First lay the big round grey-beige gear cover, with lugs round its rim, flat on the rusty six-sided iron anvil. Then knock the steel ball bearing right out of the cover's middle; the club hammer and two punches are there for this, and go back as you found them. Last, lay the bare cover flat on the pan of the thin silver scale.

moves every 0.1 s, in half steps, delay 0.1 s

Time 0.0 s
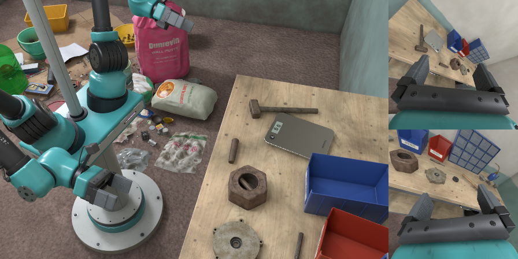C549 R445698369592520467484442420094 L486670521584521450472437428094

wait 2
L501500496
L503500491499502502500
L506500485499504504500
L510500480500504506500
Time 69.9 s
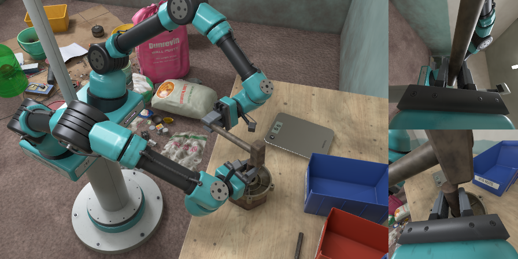C549 R534721405576513563564501423024 L500713439422497437489402518024

L499318504462500465500
L499446502492500493500
L501662498543500535500
L501650498537500533500
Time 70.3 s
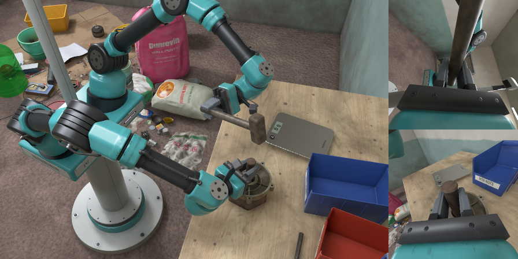C549 R534721405576514563564501423024 L500701440422499437481405525021

L499428504477500483500
R500500500 L499318502463500467500
L497448501492500493500
L501662498543500535500
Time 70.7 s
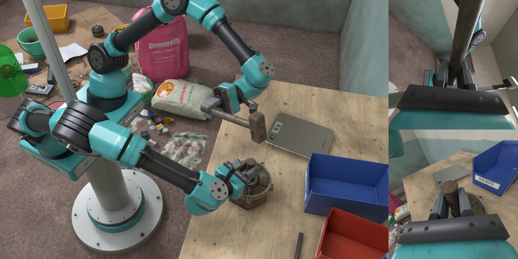C549 R534721405576514563564500423024 L500690440422498438474410535021

L503650499538500531500
L499432502478500483500
L499320502468500471500
R497500501 L497448501497500497500
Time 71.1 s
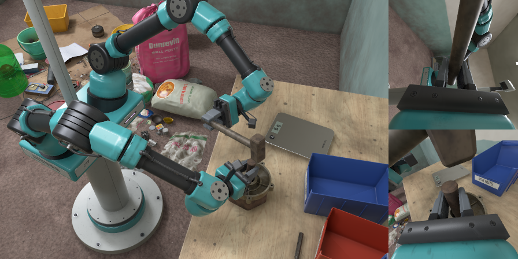C549 R534721405576514563564501423024 L500699440422498437480406528021

L501660498544500536500
L501650498538500531500
R500500500 L499432502478500483500
L499298502456498463500
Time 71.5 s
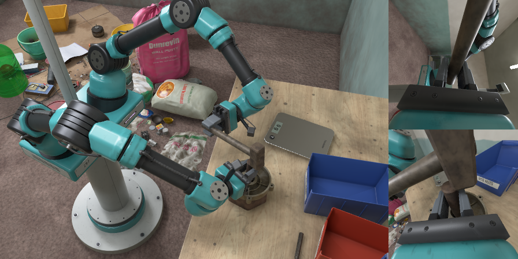C549 R534721405576514563564500423024 L500711440422498438487403519022

L499334502461498468500
L499440502
L500496500496500499500
L500496500
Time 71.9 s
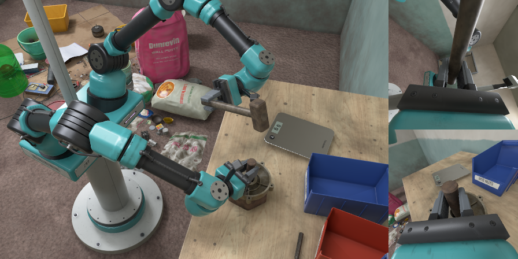C549 R534721405576514563564500423024 L500685440422499437473411536021

R500500500 L502498501488500491500
L512502502482498485500
L524506505480496480500
L534512506477494475500
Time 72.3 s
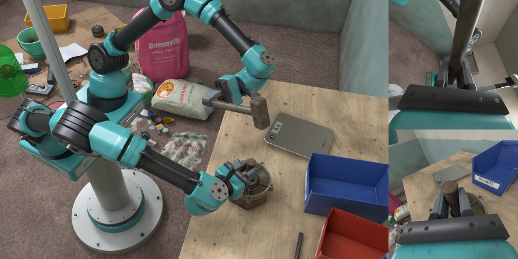C549 R534721405576514563564501423024 L501686440423499437469413539021

L541518509475492469500
L548520509474492467500
L549522512476492468500
L549522512476492466500
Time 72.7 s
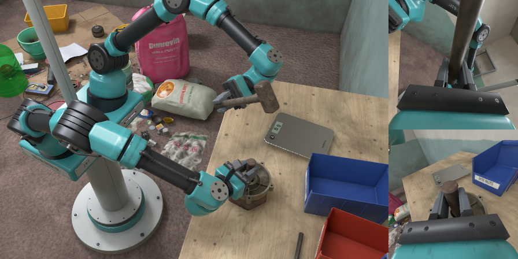C549 R534721405576514563564500423024 L511690442427504432450429549021

L548520514478492466500
L548520514478492466500
L548522514478492466500
L548522515481494465500
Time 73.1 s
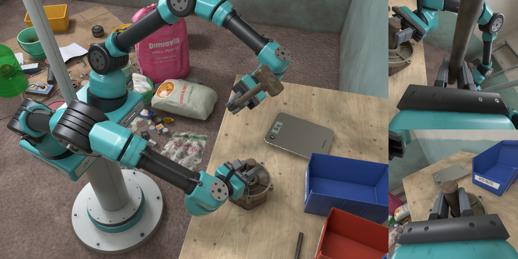C549 R534721405576514563564500423024 L521696445433511427433450555021

L549520518481494465500
L549520518481494465500
L550520521482494468500
L550520521484494468500
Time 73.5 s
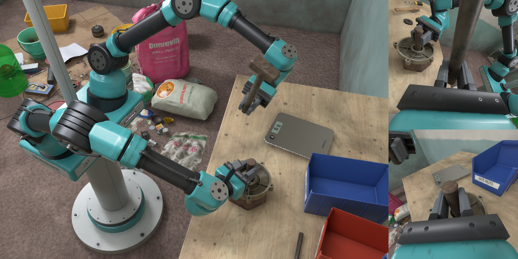C549 R534721405576514563564500423024 L532701449439518423421477557021

L547520522484494468500
L549520524487496467500
L549520524487496467500
L549520524488496470500
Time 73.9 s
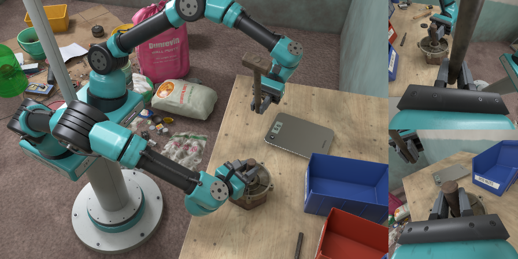C549 R534721405576514563564500423024 L543706454447525419417505555021

L548520526488498470500
L547520528488498470500
L548522531490498471500
L548518533491498471500
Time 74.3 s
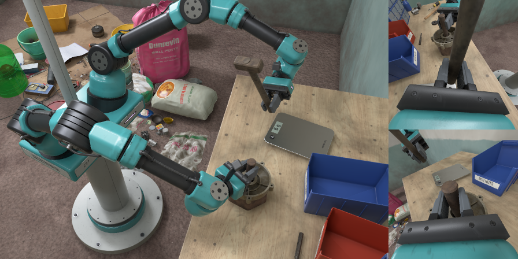C549 R534721405576514563564500423024 L553712460456531416422533553021

L546518532491498471500
L545520534491500471500
L545520534493500472500
L546520536495500473500
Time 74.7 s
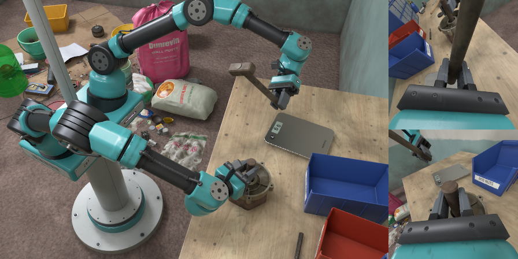C549 R534721405576514563564501423024 L563717467465538414435557551021

L544518537495500473500
L546520538495500473500
L543516539496502475500
L542518541498502476500
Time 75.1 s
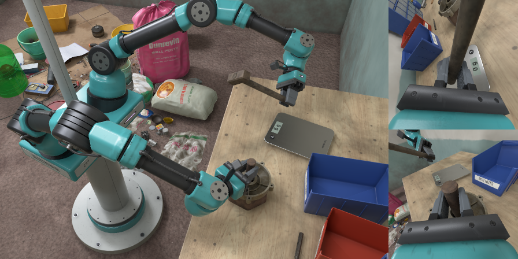C549 R534721405576514563564500423024 L573722475476543413455574549021

L542518543498502476500
L542520543498502476500
L542518543501504475500
L538516546503504475500
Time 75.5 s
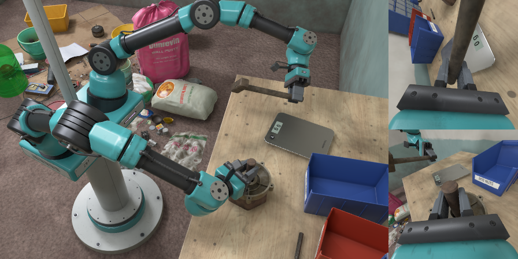C549 R534721405576514563564500423024 L583727485486548413479584550021

L538516546502504477500
L538518548502504477500
L533516544503504480500
L527510536503502486500
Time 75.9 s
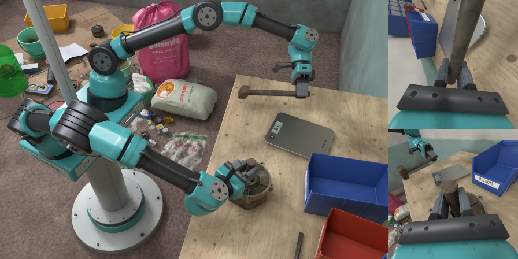C549 R534721405576514563564500423024 L592731494496552415505585552021

L519506528500502494500
L509502516499502502500
hold
hold
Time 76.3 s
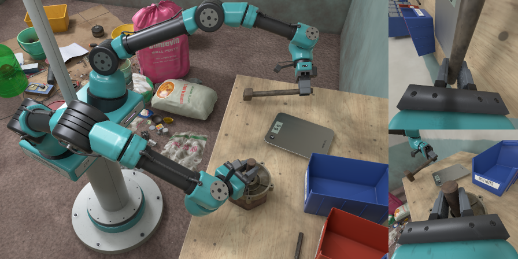C549 R534721405576514563564500423024 L596733499500553415515584553021

L497496501503498514500
L497496501505500517500
L501500498503500516500
L506508496498500510500
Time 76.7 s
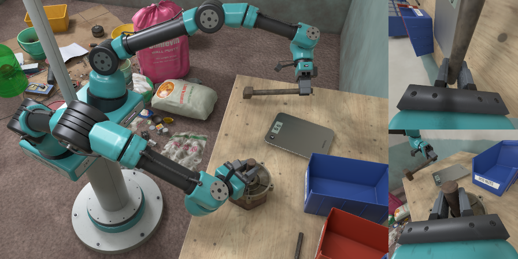C549 R534721405576514563564500423024 L596733499498555416512583554021

L508514495
L508518496498500510500
L506520496506498513500
L504516495513498511500
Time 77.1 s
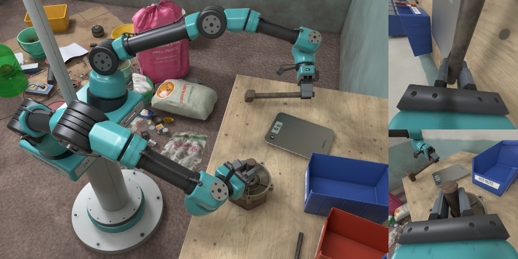C549 R534721405576514563564500423024 L598738498498554416511584554021

L500512494522498510500
L498514493530498511500
L499512491536496511500
L498510493539496510500
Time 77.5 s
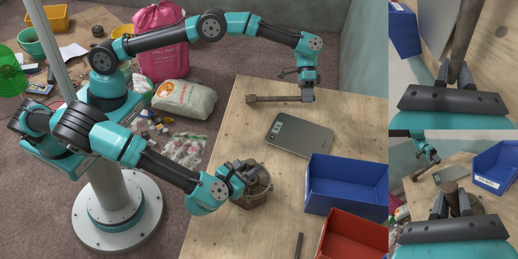C549 R534721405576514563564500423024 L599741497499569427510573568021

L496510494539496510500
L496512494539498510500
L498512495539498510500
L498512495539498510500
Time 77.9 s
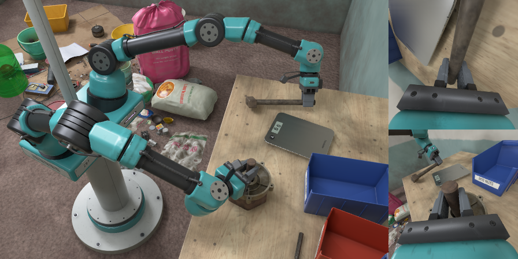C549 R534721405576514563564500423024 L599745495499586449509551586021

L494514498541496511500
L494512498541496509500
L494512498540498508500
L494512500537498509500
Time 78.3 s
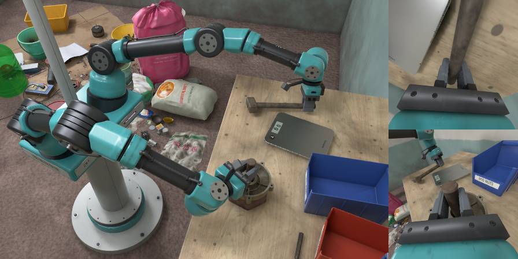C549 R534721405576514563564500423024 L600748494499597476506524597021

L491512501533498510500
L491510501527500508500
L490512503521500501510
hold
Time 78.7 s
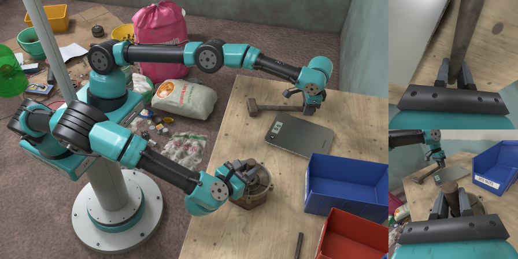C549 R534721405576514563564501423024 L600752494499600498506502600022

hold
hold
L491500501
L480500501
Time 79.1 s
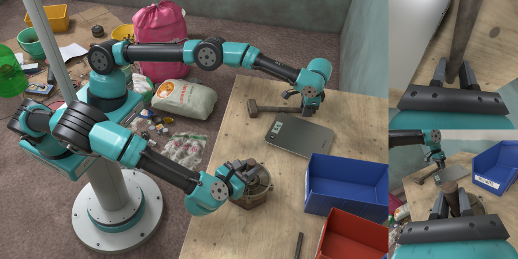C549 R534721405576514563564500423024 L599752494498600500506500600031

L470498502
L458498504
L456498503
L463498503
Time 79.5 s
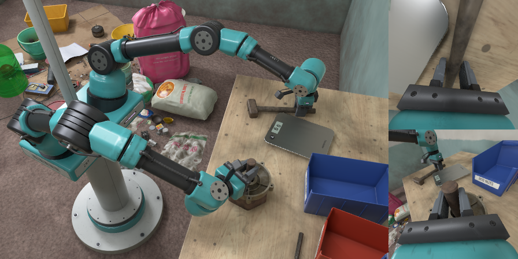C549 R534721405576514563564500423024 L591752495498600501506499600031

L476500502499500502500
L489498502
hold
hold
